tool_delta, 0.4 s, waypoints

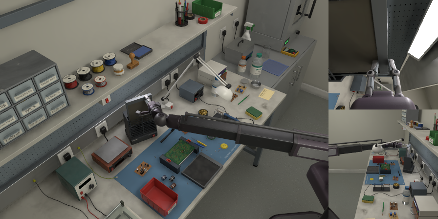R -134 1041 1231, -44 3 89, -1 -100 3, 21. Camera 2223, -2 67 74, 100 3 0

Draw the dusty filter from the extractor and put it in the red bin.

R500540499501500500479
